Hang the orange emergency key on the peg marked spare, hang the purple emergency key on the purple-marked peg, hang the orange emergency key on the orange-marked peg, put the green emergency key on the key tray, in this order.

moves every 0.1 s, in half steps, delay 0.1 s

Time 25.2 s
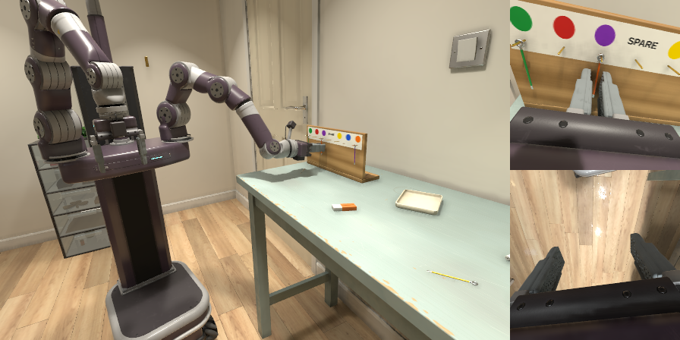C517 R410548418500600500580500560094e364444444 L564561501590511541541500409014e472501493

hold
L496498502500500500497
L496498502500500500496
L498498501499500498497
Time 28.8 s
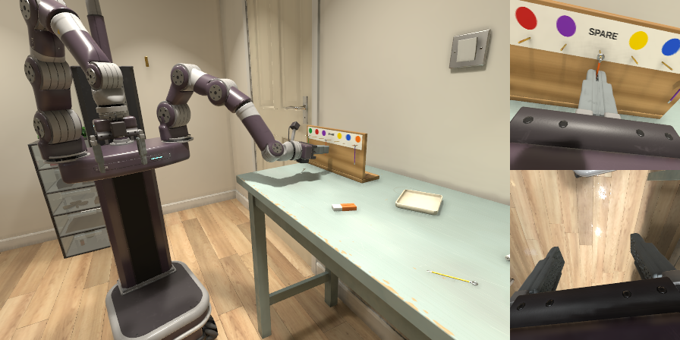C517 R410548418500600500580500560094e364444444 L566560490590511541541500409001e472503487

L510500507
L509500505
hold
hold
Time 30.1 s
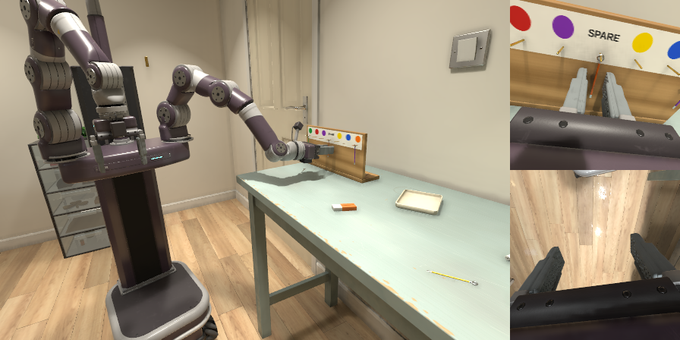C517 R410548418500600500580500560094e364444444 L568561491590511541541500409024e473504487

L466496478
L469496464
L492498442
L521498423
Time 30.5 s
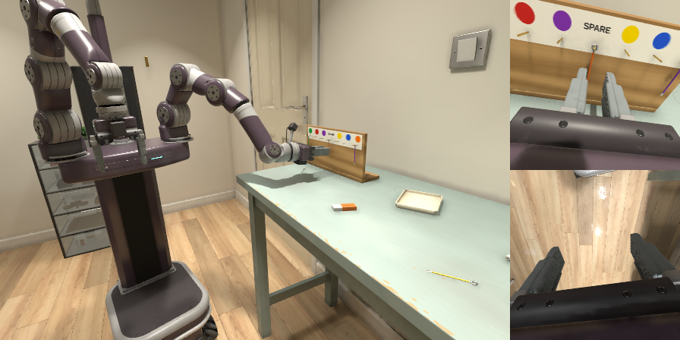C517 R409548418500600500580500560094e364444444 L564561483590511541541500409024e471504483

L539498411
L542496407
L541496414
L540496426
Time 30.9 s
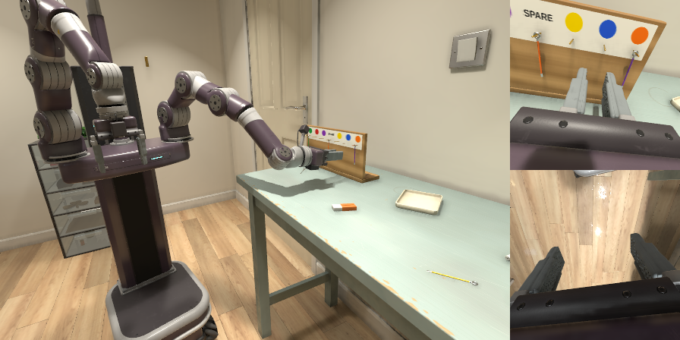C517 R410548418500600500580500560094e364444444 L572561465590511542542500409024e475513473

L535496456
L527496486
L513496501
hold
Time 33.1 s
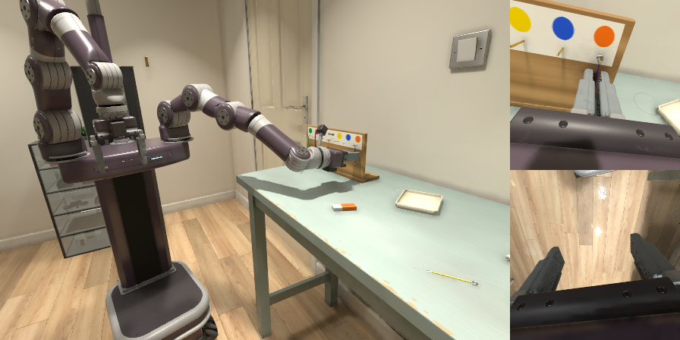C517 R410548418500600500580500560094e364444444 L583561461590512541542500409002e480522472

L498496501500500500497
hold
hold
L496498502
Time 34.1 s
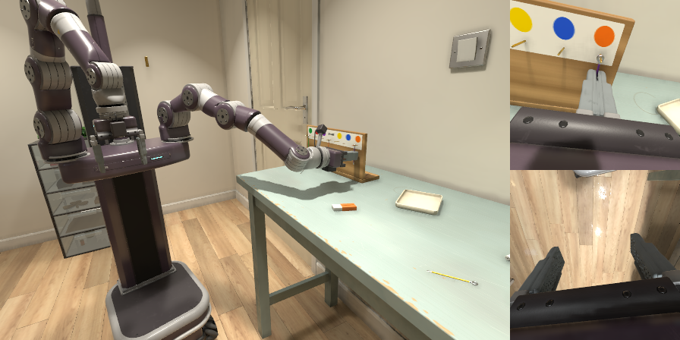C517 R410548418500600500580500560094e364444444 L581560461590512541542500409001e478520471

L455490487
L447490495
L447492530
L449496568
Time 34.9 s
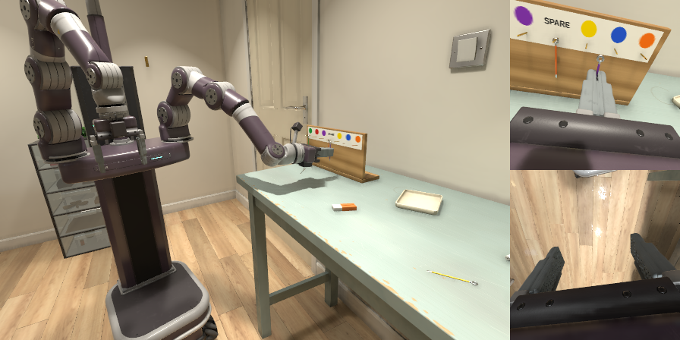C517 R410548418500600500580500560094e364444444 L563559478591511540541500409001e469502482

L464500597
L475500583
L495500559
L511500535
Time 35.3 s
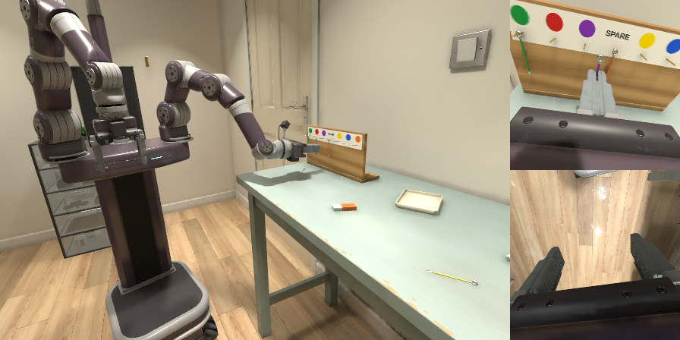C517 R409548418500600500580500560094e364444444 L557559496591511541541500409001e467498491

L511500515
hold
L496496502
hold
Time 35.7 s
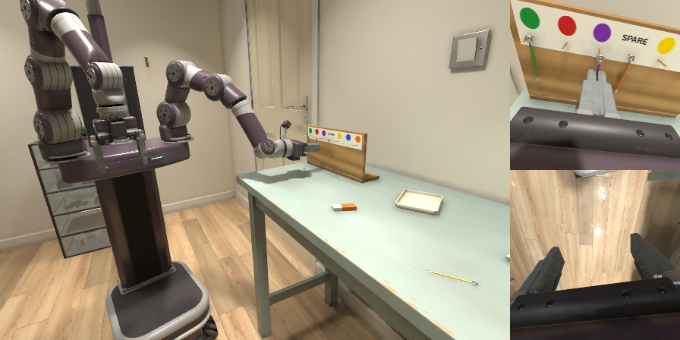C517 R410548418500600500580500560094e364444444 L559560499590511541542500409001e468498492

hold
L503496503
L506496504
L507496506
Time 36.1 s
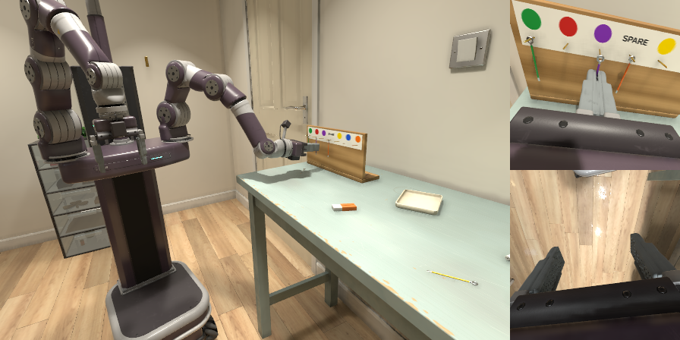C517 R410548418500600500580500560094e364444444 L560559499590511541542500409001e468498492

L504498505
L506500504
L506500504
L509500505
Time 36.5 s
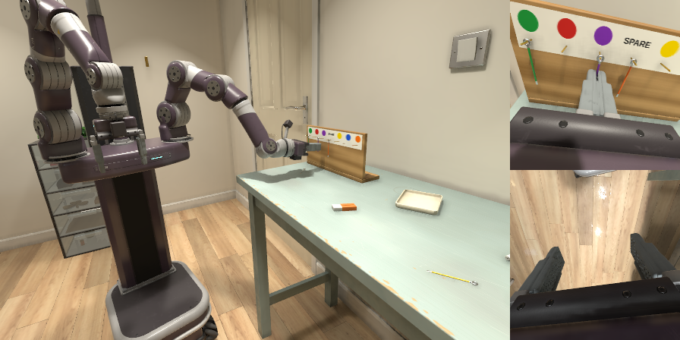C517 R410548418500600500580500560094e364444444 L561560500590511541542500409001e469499492

L510500507
L510500507
L507500506
L503498503
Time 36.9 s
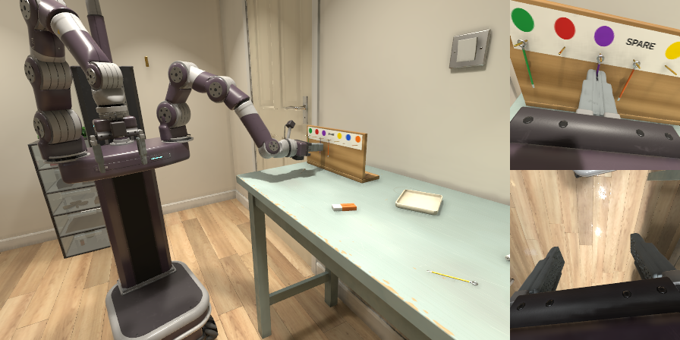C517 R410548418500600500580500560094e364444444 L564560501590511542542500409001e471501493

hold
hold
hold
L498498501500500500523
hold
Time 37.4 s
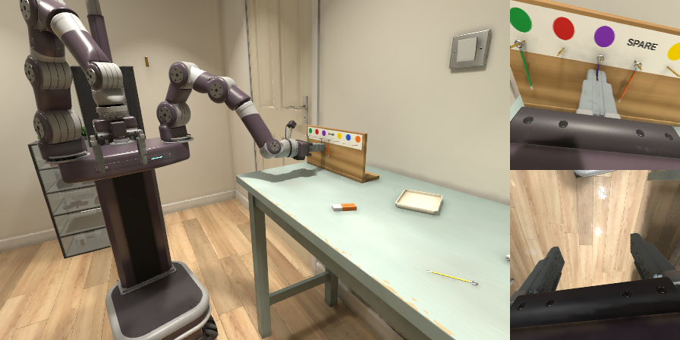C517 R410548418500600500580500560094e364444444 L564560501590511541542500409012e471501493

hold
hold
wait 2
L487496495
L475496489
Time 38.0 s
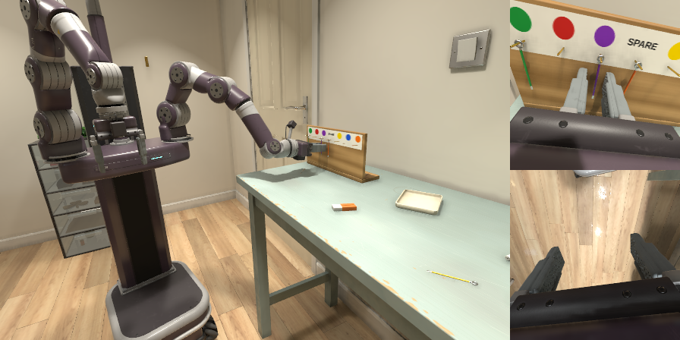C517 R410548418500600500580500560094e364444444 L564560501590512541542500409024e471500493

L466496478
L469498465
L494498450
L519500444
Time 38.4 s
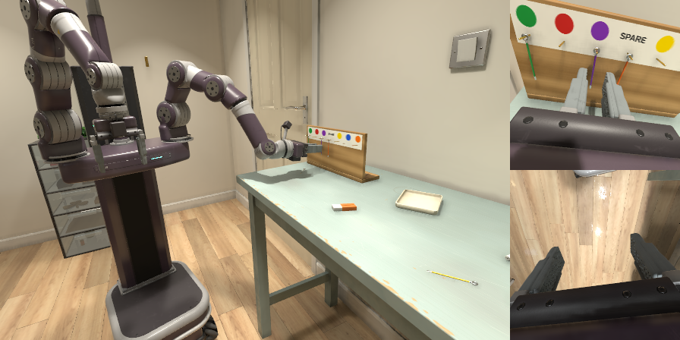C517 R409548418500600500580500560094e364444444 L559560496590511541542500409024e468500489

L530500463
L526498489
L514496503
hold
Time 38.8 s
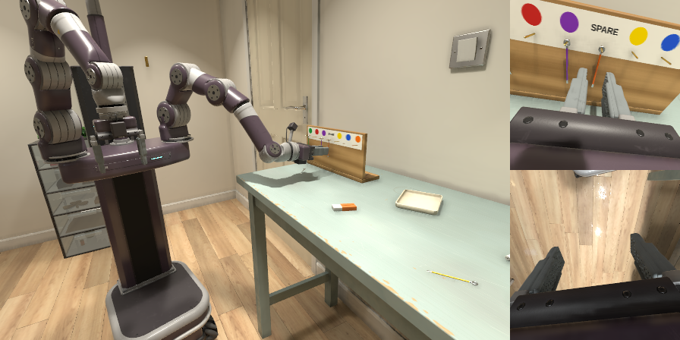C517 R410548418500600500580500560094e364444444 L565561489590512542542500409024e471503486

hold
hold
L506496504499500498497
L515496509499500498496
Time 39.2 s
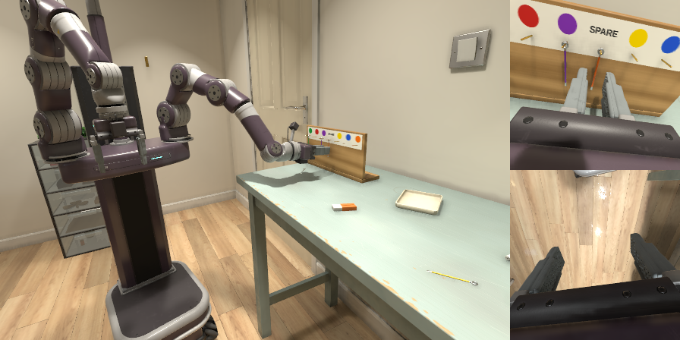C517 R410548418500600500580500560094e364444444 L565561490590511542542500409022e471503487

L515498509
L511498506500500500497
L506496504
L501496502500500500497
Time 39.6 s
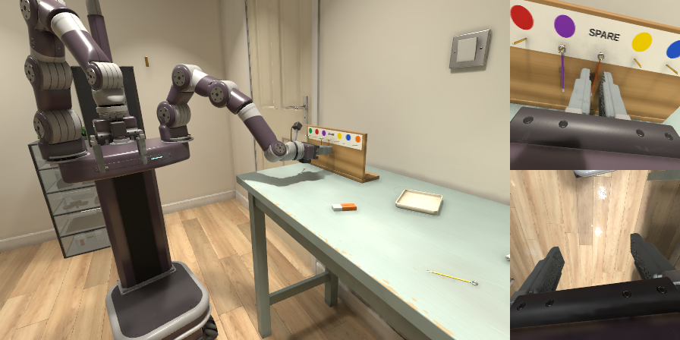C517 R410548418500600500580500560094e364444444 L568561491590511542542500409017e473504487

hold
L498496501500500500497
hold
L498498501500500500497
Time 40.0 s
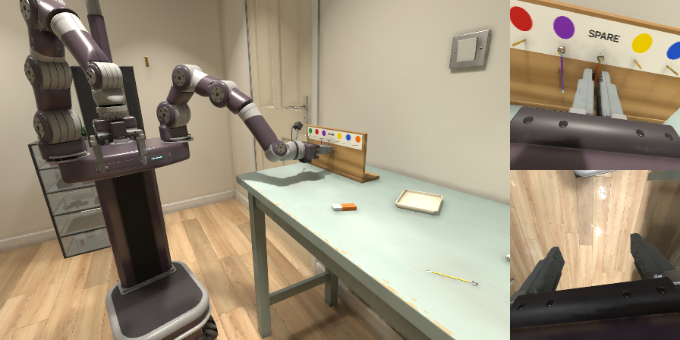C517 R410548418500600500580500560094e364444444 L569560491590511542542500409011e473504487

hold
L498498501500500500497
hold
hold
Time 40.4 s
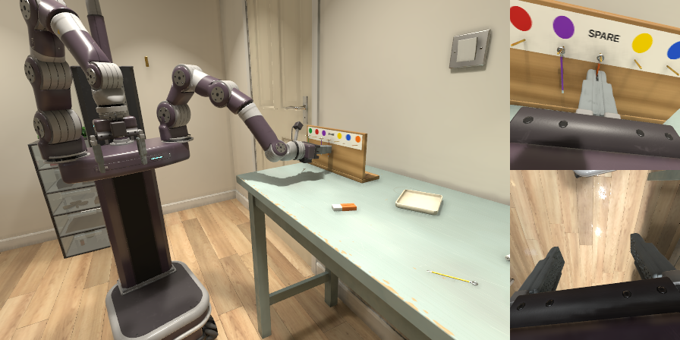C517 R410548418500600500580500560094e364444444 L569561491590511542542500409001e473504487

hold
L493494499
L488492497
L478492490
L469492485
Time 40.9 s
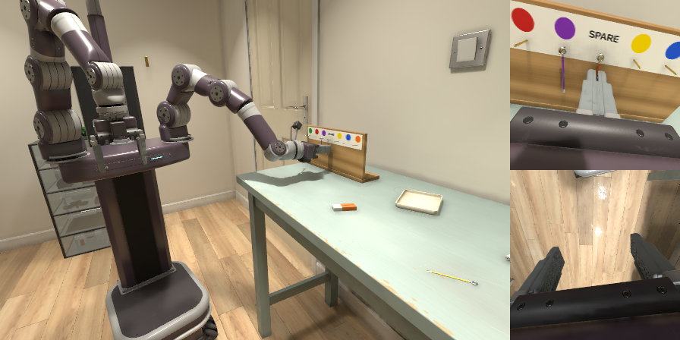C517 R410548418500600500580500560094e364444444 L567560490590512542542500409001e472503487

L461492476
L463492466
L490492441
L518496418
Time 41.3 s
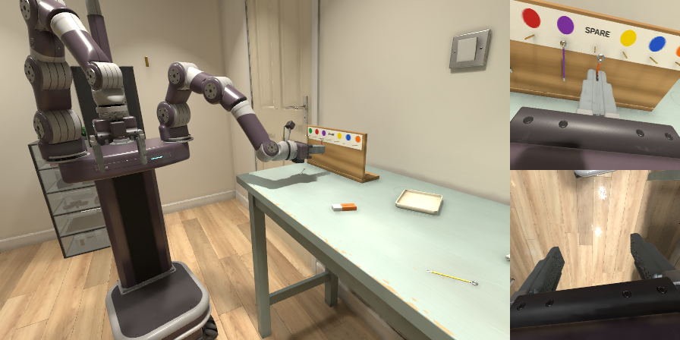C517 R409548418500600500580500560094e364444444 L561559483590511542542500409001e469502483

L539498404
L545498404
L545496415
L544498431
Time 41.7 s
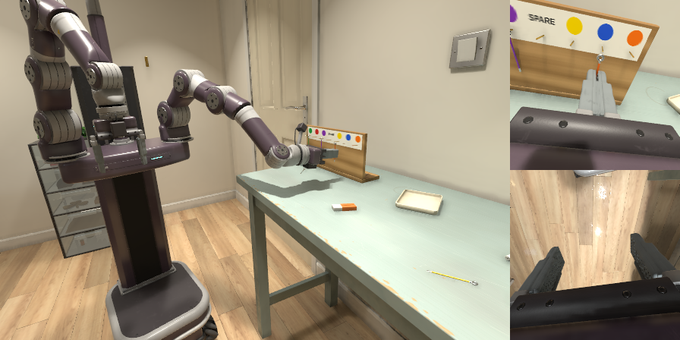C517 R410548418500600500580500560094e364444444 L570559464590512543543500410001e473512472

L538498462
L529500487
L518498501
hold
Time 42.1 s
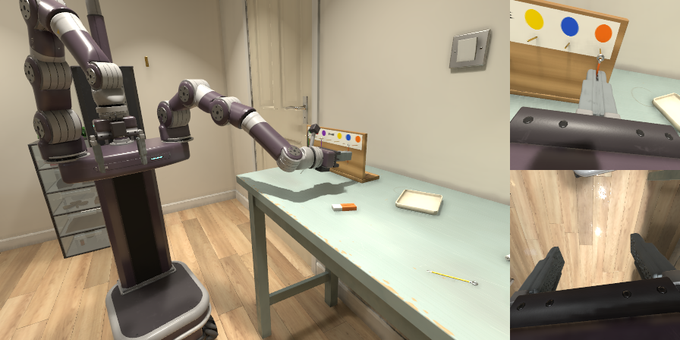C517 R410548418500600500580500560094e364444444 L577560459590512542543500409001e476519470

hold
L497496499499502498500
hold
hold
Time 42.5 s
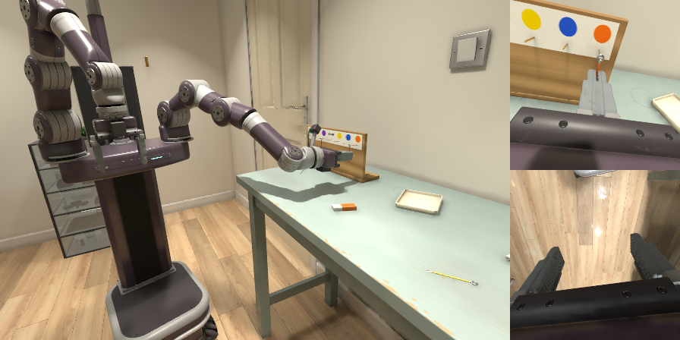C517 R410548418500600500580500560094e364444444 L577559458590511541542500409001e476518470

L502496504
L504496505
L507498506
L507500506
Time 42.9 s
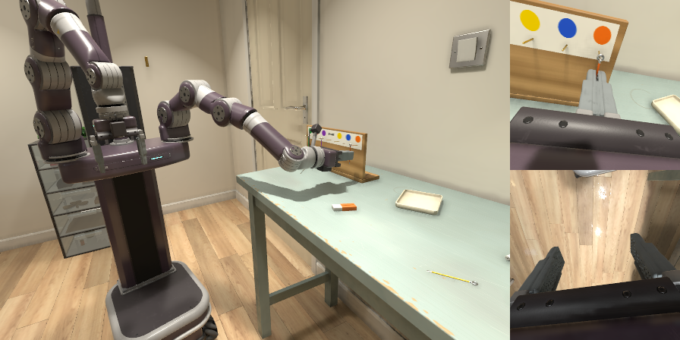C517 R410548418500600500580500560094e364444444 L578559459590511541542499409001e477519471

L507500506
L507500506
L507498506
L510498507
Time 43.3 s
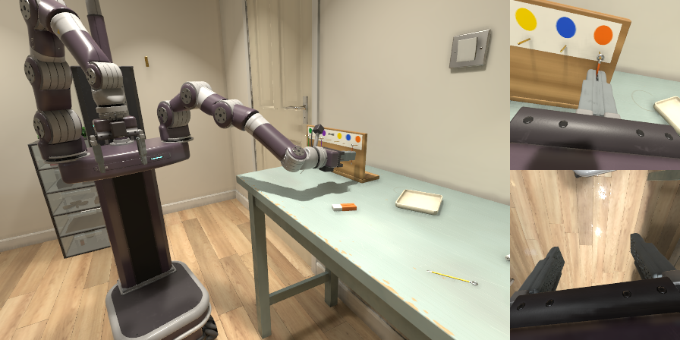C517 R410548418500600500580500560094e364444444 L580560460590511541542500409001e478521471

L510500507
L509500505
hold
hold
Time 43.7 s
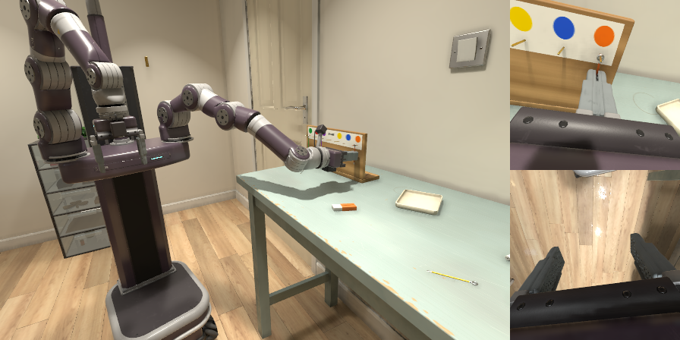C517 R410548418500600500580500560094e364444444 L582561461590511541542500409001e479522472

hold
L498496501500500500523
hold
hold
hold
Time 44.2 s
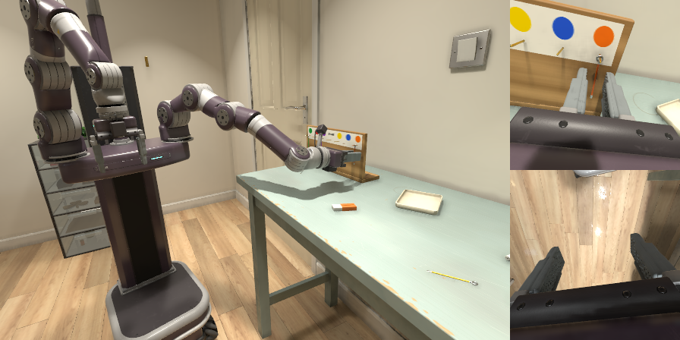C517 R410548418500600500580500560094e364444444 L582560461590511541542500409024e479522472

hold
hold
L486496497
L473496492
L459496492
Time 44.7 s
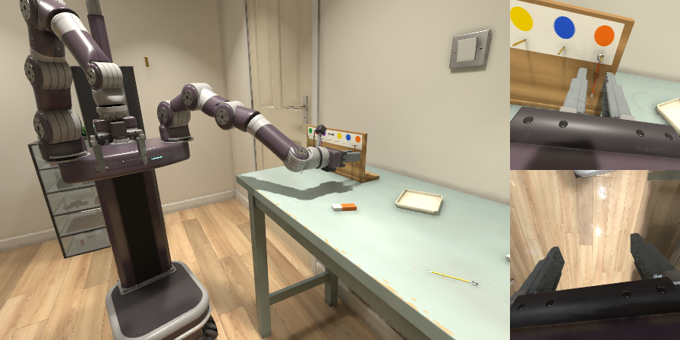C517 R410548418500600500580500560094e364444444 L580560460590511541541500409024e478520471

L451498502
L449498533
L453498567
L457498591
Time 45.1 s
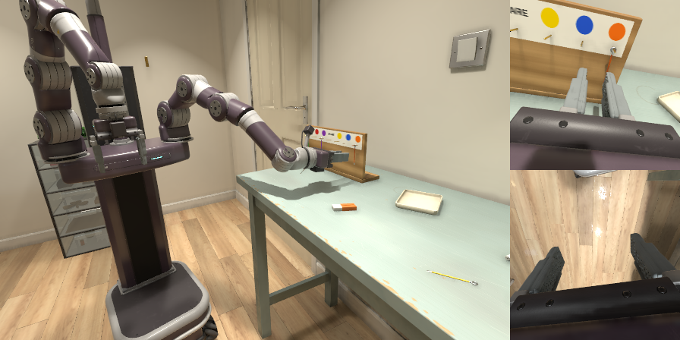C517 R410548418500600500580500560094e364444444 L570560466591511540541500409024e473512474

L456498600
L455498601
L453498602
L454498599
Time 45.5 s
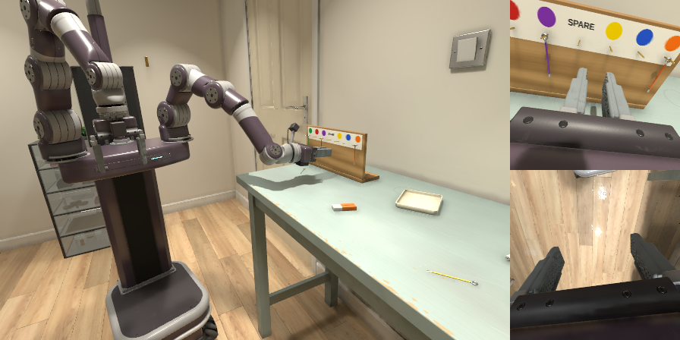C517 R410548418500600500580500560094e364444444 L562560486591511540541500409024e469502485

L454498599
L455498601
L456498600
L460498594
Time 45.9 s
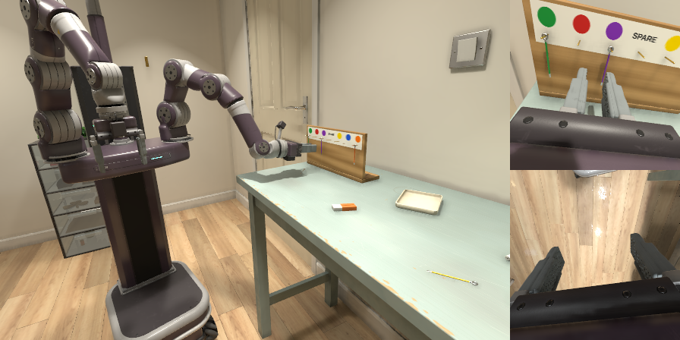C517 R410548418500600500580500560094e364444444 L553560506591511540541500409024e464497496

L469498584
L488498558
L506498533
L507500516
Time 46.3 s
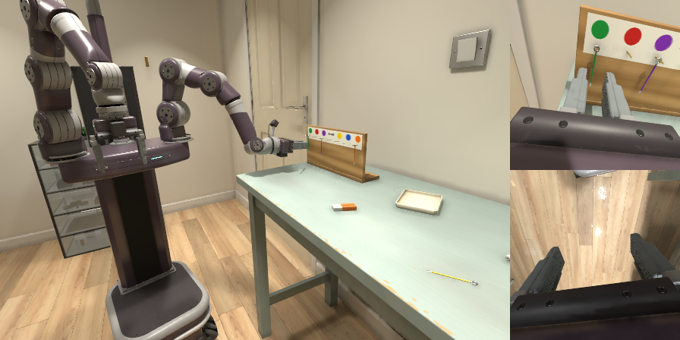C517 R409548418500600500580500560094e364444444 L550561519591511541541500409024e463495503

L502498505
hold
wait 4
L499496498
hold
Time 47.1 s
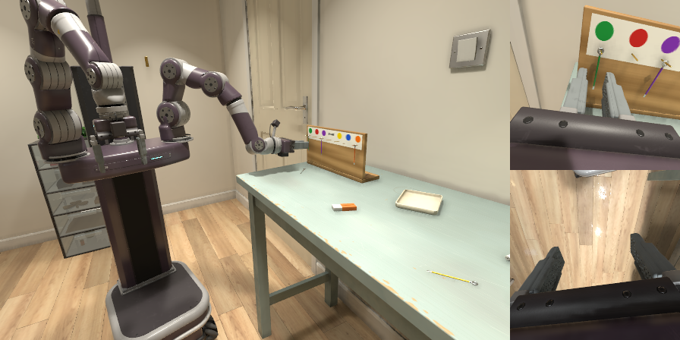C517 R410548418500600500580500560094e364444444 L551561520590511541541500409024e464495503

hold
hold
L507498506500500500497
L516498511500500500496
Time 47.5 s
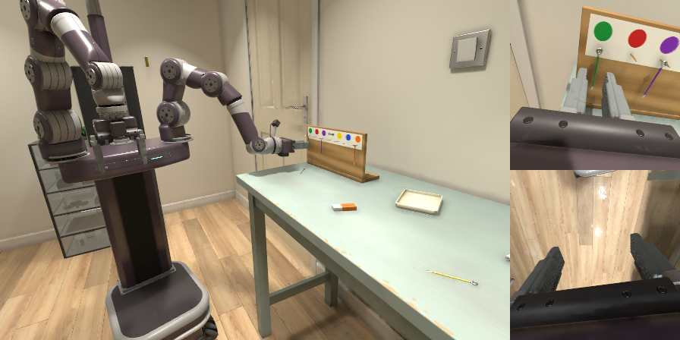C517 R410548418500600500580500560094e364444444 L551561519590511541541500409024e464496503

L516498511500500500497
L511496506
L506496504500500500497
hold
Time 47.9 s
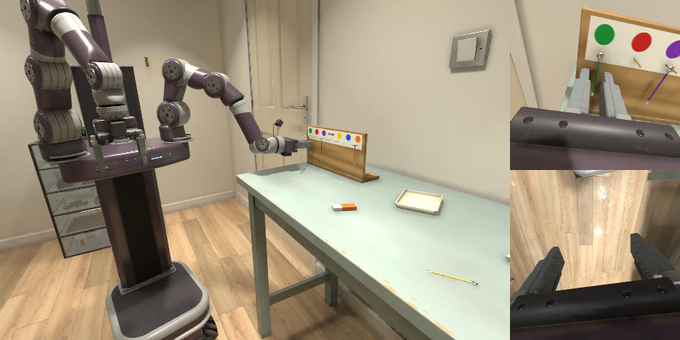C517 R410548418500600500580500560094e364444444 L555560521590511541542500409015e466496504

L498498501
L498498501500500500497
hold
L498496501500500500497
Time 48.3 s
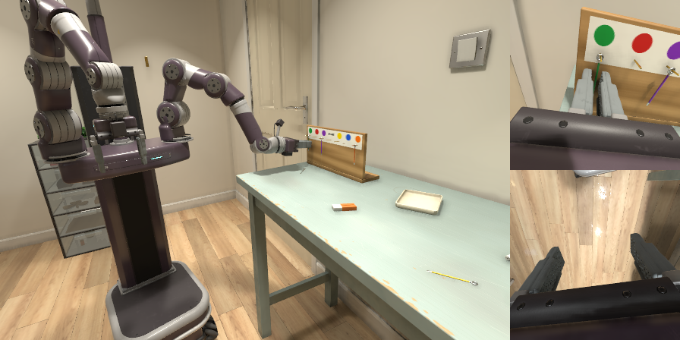C517 R410548418500600500580500560094e364444444 L555561521590511541542500409012e466496504

hold
L498496501500500500497
hold
L497498499500500500497
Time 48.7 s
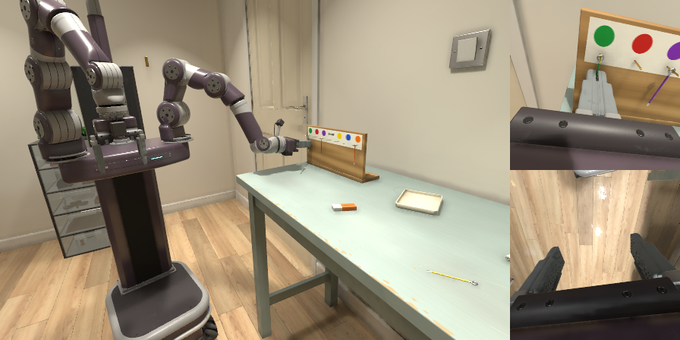C517 R410548418500600500580500560094e364444444 L555560521590511541542500409002e466496504

hold
hold
L493496499
L490494498
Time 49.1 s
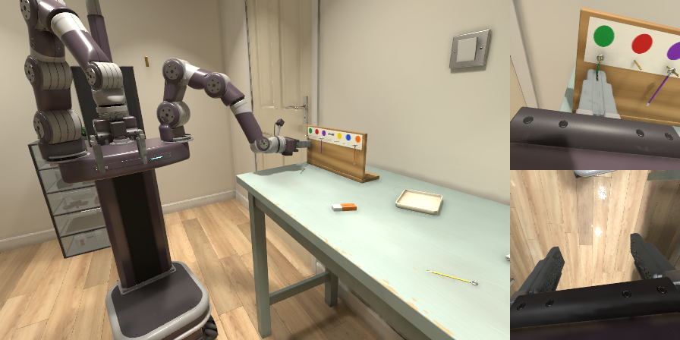C517 R410548418500600500580500560094e364444444 L555560521590512541542500409001e466496504

L482492493
L473492488500502500500
L469492485503508507500
L474494485507516516500
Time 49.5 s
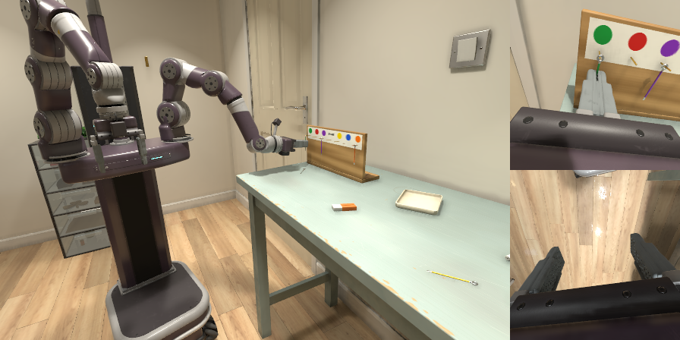C517 R410548418500600500580500560094e364444444 L551560519591513539539502408001e462493504

L478494485509522525500
L482496484509526526500
L481496482509528526500
L481496482510528528500
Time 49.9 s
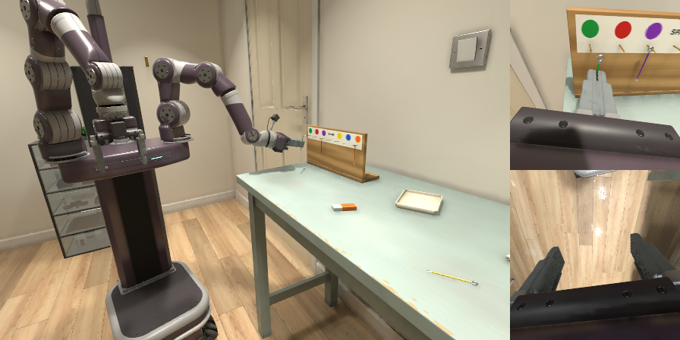C517 R410548418500600500580500560094e364444444 L547559515593527524521513403001e457485507

L480496480512528527500
L481496478511528526500
Re498500501 L481498478511528526500e492456512
Re498500501 L481496478511530526500e502452510
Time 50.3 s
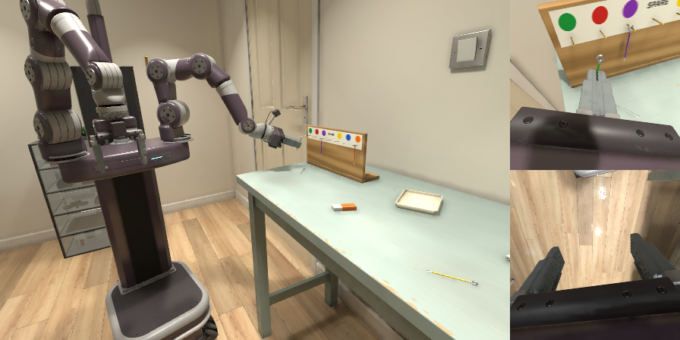C517 R409548418500600500580500560094e364444444 L543559511590543509499524403001e453477510

Re498500501 L480498474511530526500e501456508
Re498500501 L479496472509528526500e499460507
Re498500501 L475498467507524530500e498460501
L471498463506520534500
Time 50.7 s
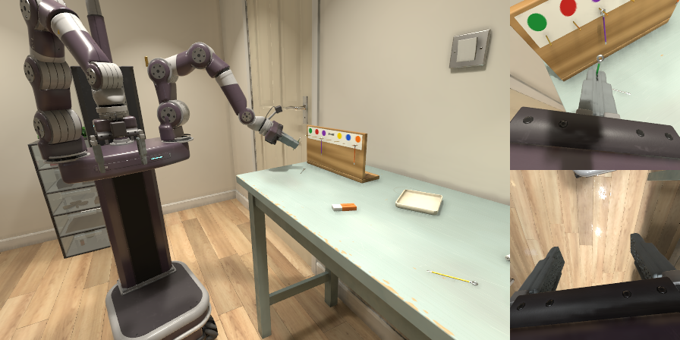C517 R410548418500600500580500560094e364445444 L539559505580559496475528407001e453468511

L470498456505516537500
L470496452503514538500
L471498449503514538500
Re500502500 L470498446505514537500e520470480
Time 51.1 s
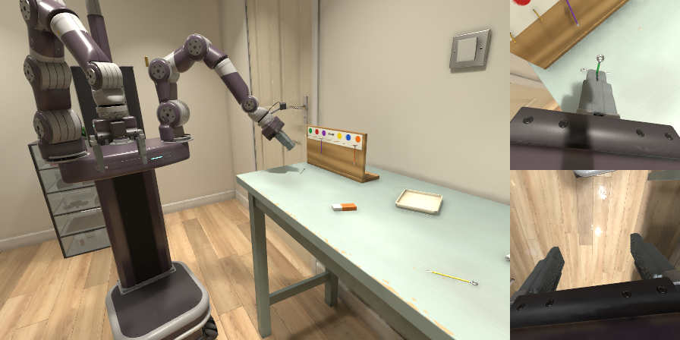C517 R409548418500600500580500560094e364445444 L533559496561578491459522412001e451462508

Re500504500 L470498441505514537500e531470476
L471500439507516536500
L470500437508518538500
L469498435509518535500
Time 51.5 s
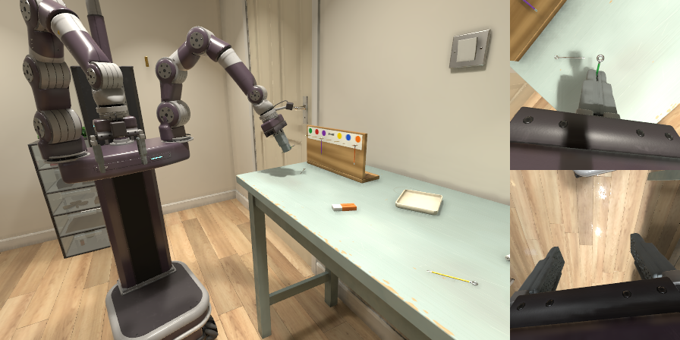C517 R410548418500600500580500560094e364445444 L527559484538592490444514418001e456459503

L471498434509518535500
L473498433511518535500
L475500432512518532500
L475500432512518532500
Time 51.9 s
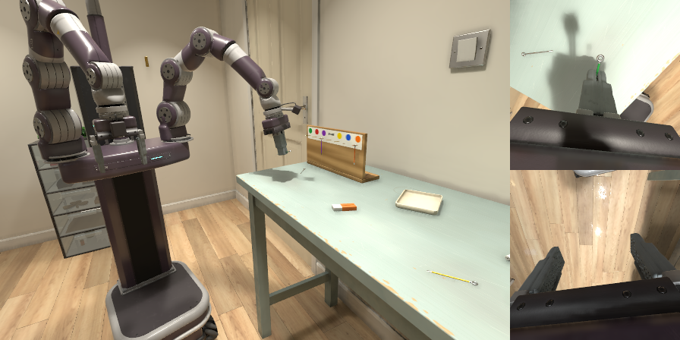C517 R410548418500600500580500560094e364445444 L521559471514599495432506427001e462462495

L480500445509514525500
L486498463505510517500
L492498482504506509500
hold
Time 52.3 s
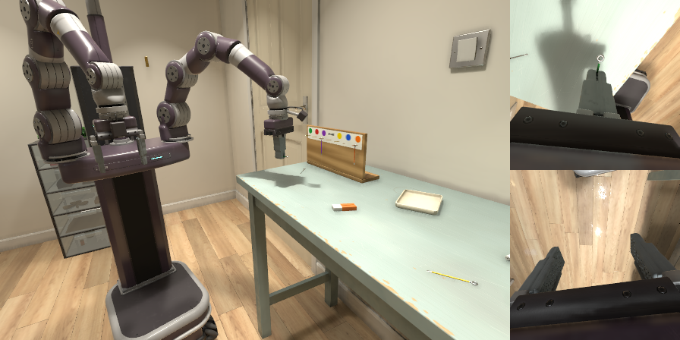C517 R410548418500600500580500560094e364445444 L518559462500600500426500433001e466466489

L497498499
L497498499497500499500
hold
L498498501
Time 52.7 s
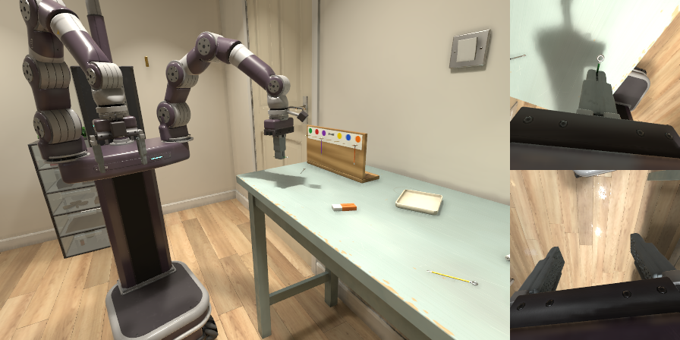C517 R410548418500600500580500560094e364445444 L518560462500600500426500433001e466466489

hold
hold
B501499501
B506498503
B512496506
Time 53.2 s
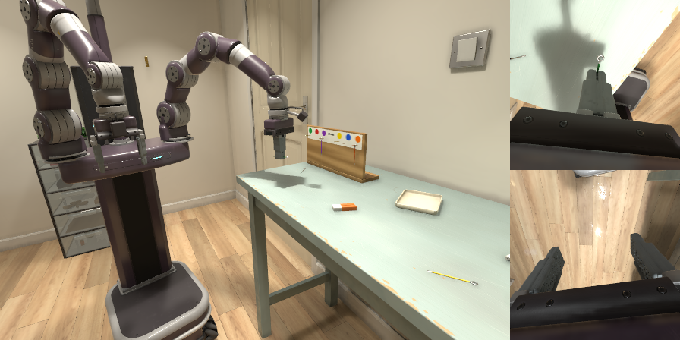C517 R410548417500600500580500560094e364445443 L519559462500600499426500432001e466466489

B519493510
B525491514
B532489517
B537487520
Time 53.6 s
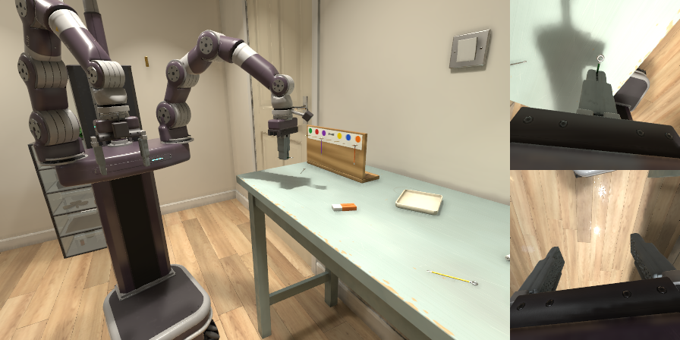C517 R416548409500600500578500563094e369445433 L523559457500600499429500430001e470466482

R499500498 B543485523
B549483527
B553482529
B558480531
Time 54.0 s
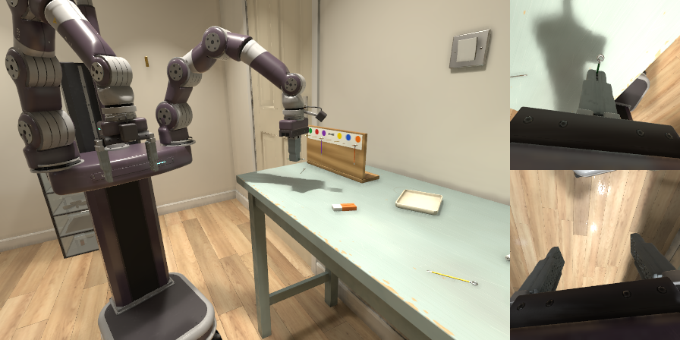C517 R429548393500600500573500569094e381445413 L532559449500600499434500425001e477466470

B562479533
B565478535
B566478536
B569477538
